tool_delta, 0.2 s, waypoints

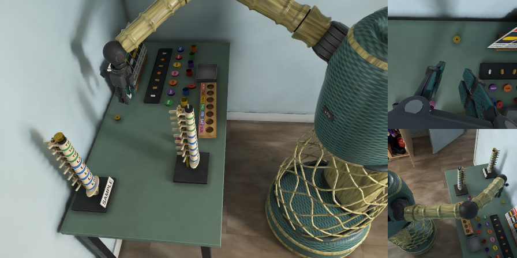R -351 877 930, -4 100 3, 38 -1 92, 42. Base. Camera 1063, -5 77 64, 100 7 0

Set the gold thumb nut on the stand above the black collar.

R537498539501498500500
